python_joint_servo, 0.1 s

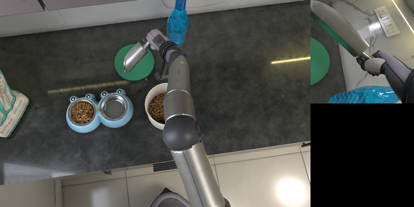R joints 125 22 -42 73 -53 33 43, 589 -558 1018, 38 -39 -84, 90 -6 43, 0, tips 37 61 84, 20 27 66, 4 33 53, -9 36 55. Torso joints 776. Camera 267 -147 1936, 17 -23 -96, -80 -60 0
arm.servo_j([2.176, 0.387, -0.740, 1.275, -0.929, 0.582, 0.745])
arm.gripper.move(0.000)
arm.move_thumb(0.037, 0.061, 0.084)
arm.move_index(0.020, 0.027, 0.066)
arm.move_middle(0.004, 0.033, 0.053)
arm.move_ring(-0.009, 0.036, 0.055)
torso.move(0.776)

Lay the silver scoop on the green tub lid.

arm.servo_j([1.974, 0.368, -0.669, 1.054, -0.820, 0.321, 0.802])
arm.move_thumb(0.036, 0.061, 0.084)
arm.move_index(0.022, 0.026, 0.061)
arm.move_middle(0.004, 0.035, 0.053)
